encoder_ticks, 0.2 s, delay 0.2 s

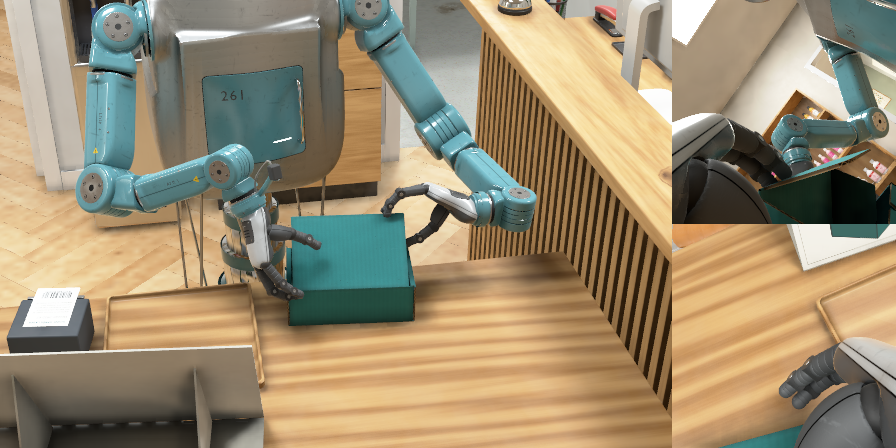R joints 38 16 -46 108 26 -84 120, 489 6 920, 11 80 -59, 61 -53 -59, 80, tips 15 0 125, 21 94 126, 4 95 126. L joints 26 28 -5 67 124 -101 -102, 423 203 936, 3 -86 -50, 18 50 -85, 62, tips 15 -8 124, 21 -85 125, 4 -85 125. Torso joints 330. Base. Camera 1937 -327 1913, -83 22 -52, 27 96 -1
2479,2229,1527,3275,2341,1090,3418,80,15,0,125,21,94,126,4,95,126,2345,2365,1990,2813,3454,896,892,62,15,-8,124,21,-85,125,4,-85,125,330,0,0,2048

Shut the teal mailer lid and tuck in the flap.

2511,2129,1453,3179,2264,1121,3449,80,15,0,125,21,94,126,4,95,126,2344,2367,1994,2819,3456,900,897,60,15,-8,124,21,-83,126,4,-82,125,329,0,0,2048
